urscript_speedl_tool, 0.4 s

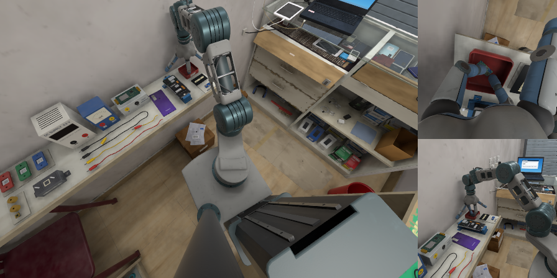R -120 589 706, 0 100 0, 21 0 -98, 13, tips 0 -16 157, 124 0 138, 0 16 157, -124 0 138. Base. Camera 1452, 0 92 40, 100 0 0

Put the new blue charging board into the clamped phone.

speedl(in_tool([0.008, 0.012, -0.079, 0.00, 0.00, 0.01]), a=5)
rq_move(234)
set_thumb([0.000, 0.000, 0.000])
set_index([0.000, 0.000, 0.000])
set_middle([0.000, 0.000, 0.000])
set_ring([0.000, 0.000, 0.000])
set_base([0.000, 0.000, 0.000])
